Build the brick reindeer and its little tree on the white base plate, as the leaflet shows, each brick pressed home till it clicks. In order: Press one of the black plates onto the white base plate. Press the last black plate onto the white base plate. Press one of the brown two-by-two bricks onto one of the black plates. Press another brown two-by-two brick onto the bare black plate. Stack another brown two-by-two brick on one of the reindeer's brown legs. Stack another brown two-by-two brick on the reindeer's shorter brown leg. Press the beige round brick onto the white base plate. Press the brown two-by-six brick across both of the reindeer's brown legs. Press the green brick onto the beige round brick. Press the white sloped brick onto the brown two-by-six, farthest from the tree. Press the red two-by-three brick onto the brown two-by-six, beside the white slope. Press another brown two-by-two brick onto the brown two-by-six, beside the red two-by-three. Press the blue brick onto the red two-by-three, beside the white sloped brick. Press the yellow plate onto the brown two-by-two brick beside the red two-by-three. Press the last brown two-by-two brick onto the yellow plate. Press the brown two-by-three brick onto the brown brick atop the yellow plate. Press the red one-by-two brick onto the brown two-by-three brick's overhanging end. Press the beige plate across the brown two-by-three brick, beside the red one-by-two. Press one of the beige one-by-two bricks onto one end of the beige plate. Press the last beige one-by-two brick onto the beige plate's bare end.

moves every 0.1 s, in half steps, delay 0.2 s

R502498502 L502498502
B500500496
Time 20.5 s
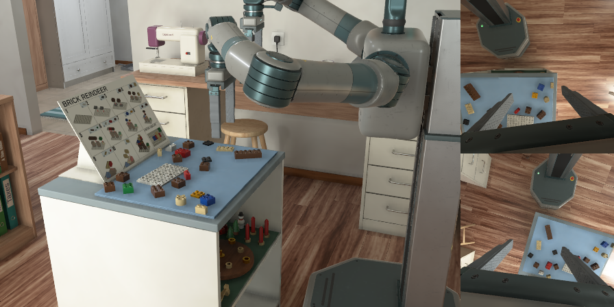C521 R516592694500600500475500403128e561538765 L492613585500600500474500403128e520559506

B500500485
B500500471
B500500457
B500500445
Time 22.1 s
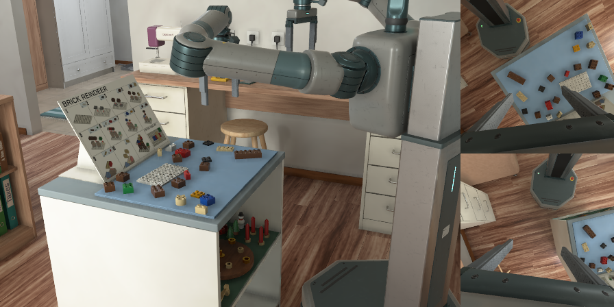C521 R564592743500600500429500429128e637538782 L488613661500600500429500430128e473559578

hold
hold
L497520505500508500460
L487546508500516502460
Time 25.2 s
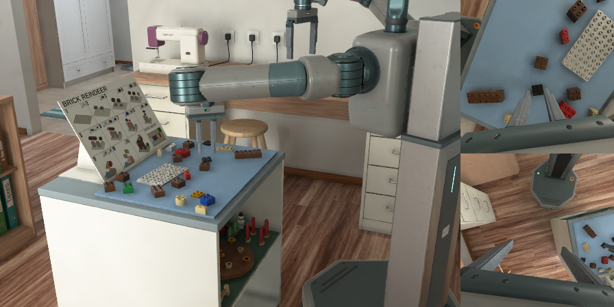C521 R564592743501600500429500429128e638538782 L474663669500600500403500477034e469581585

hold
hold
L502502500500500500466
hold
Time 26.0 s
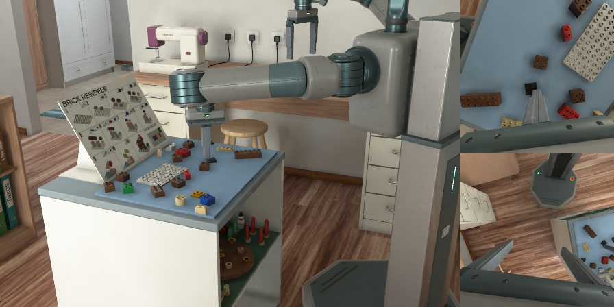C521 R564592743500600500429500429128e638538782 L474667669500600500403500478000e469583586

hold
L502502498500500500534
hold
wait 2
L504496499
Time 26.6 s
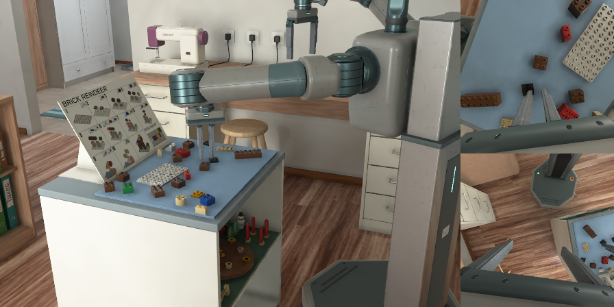C521 R564592743501600500429500429128e638538782 L474667669500600500403500478035e469583585

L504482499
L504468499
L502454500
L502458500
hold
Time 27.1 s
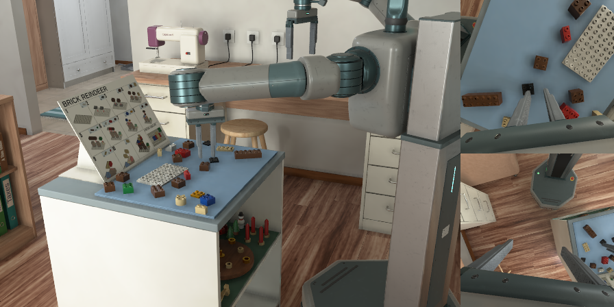C521 R564592743501600500429500429128e638538782 L474665669500600500403500478034e469582585

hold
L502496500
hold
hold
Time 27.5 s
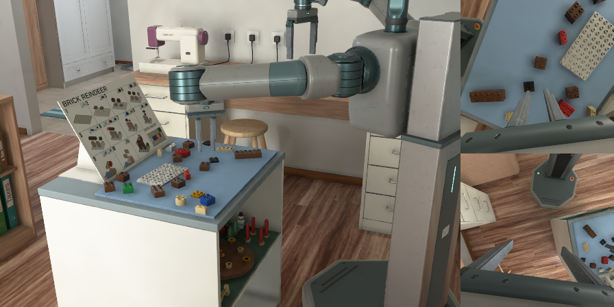C521 R564592743501600500429500429128e638537782 L474660669500600500403500478034e469580585

L518494497500502500500
L533490492500506500500
L541494490500510500500
L535500491500510500500
L524504496
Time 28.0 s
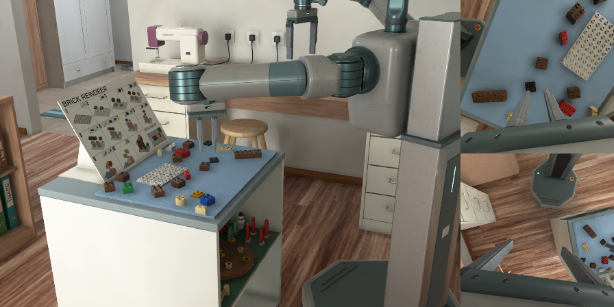C521 R564592743501600500429500429128e638537782 L477659668500600500402500480034e469580584

hold
L506500499
hold
hold
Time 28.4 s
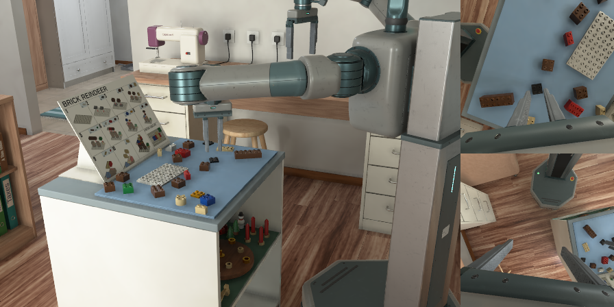C521 R564592743501600500429500429128e638537782 L480660667500600500401500483034e469580584

L502516500
L502532500
L502542500
L502538500
L502524498
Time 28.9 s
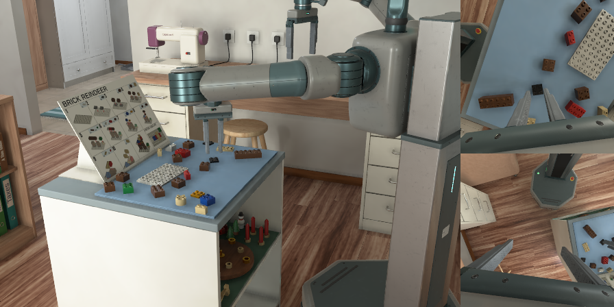C521 R564592743501600500429500429128e638537782 L481662667500600500401500483034e469581584

Le499498506
hold
L502498500500500502466
hold
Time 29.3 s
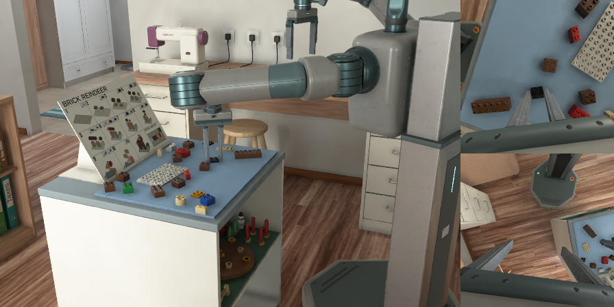C521 R564592743501600500429500429128e638538782 L480668667500600500401500483034e469583584

L502498502500500500500
hold
L502498500
hold
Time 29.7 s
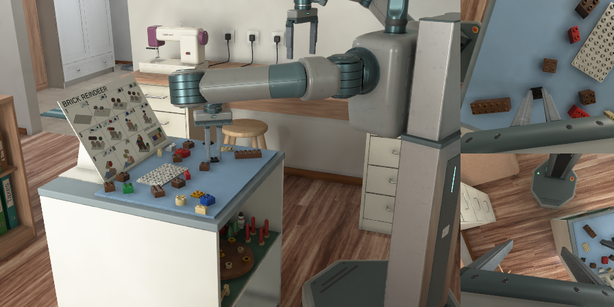C521 R564592743501600500429500429128e638538782 L480668667500600500401500483025e469583585

hold
hold
L492476491500508500500
L480454479500516500500
L453440456500526500500
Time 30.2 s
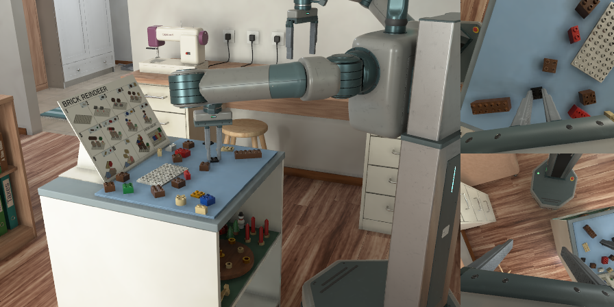C521 R564592743501600500429500429128e638538782 L480667667500600500401500484025e469582584

L433444433500532500500
L414460418500536500500
L406472410500536500500
L402486408498536502500e523494427
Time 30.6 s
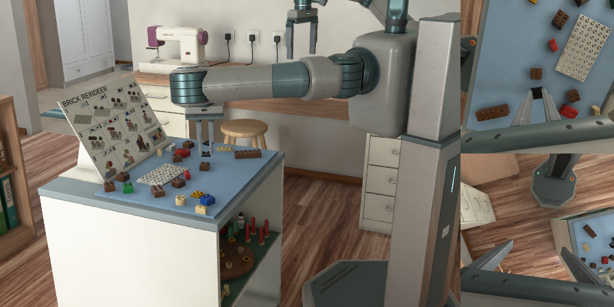C521 R564592743501600500429500429128e638538782 L472659660500600500400500498025e471580577

L401494406498536502500e523496437
L401500406498536502500e522496443
L401506406500536502500
L406510412500538502500
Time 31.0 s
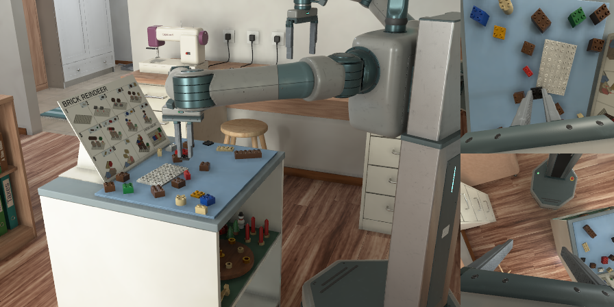C521 R564592743501600500429500429128e638538782 L455657644501600500402501520025e475579563

L414514420500538502500
L431516434498532502500
L448516449498526502500
L470516469498516502500
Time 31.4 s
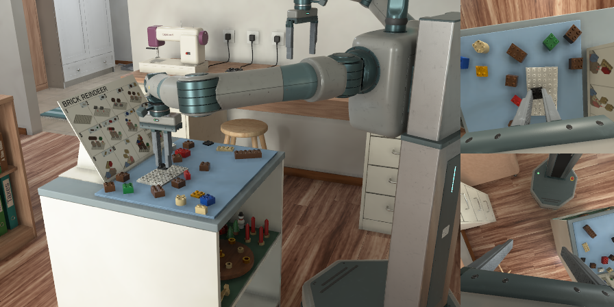C521 R564592743501600500429500429128e638538782 L440659630501600501408501540025e478579555

L487516486
L497512496
hold
hold
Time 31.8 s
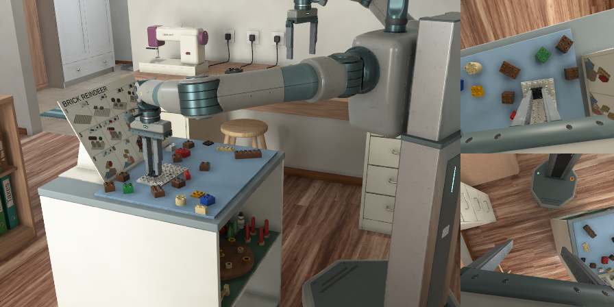C521 R564592743501600500429500429128e638538782 L434663624500600500412500548025e479581553

hold
L503500504
L501504506
L501506506
L501506504
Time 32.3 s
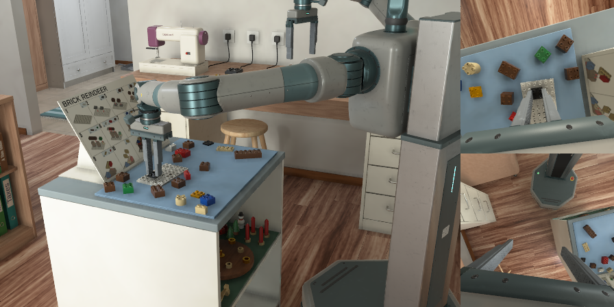C521 R564592743501600500429500429128e638538782 L434663625500600500412500548025e479581554

L502508500
L502510500
L502520500
L502526500
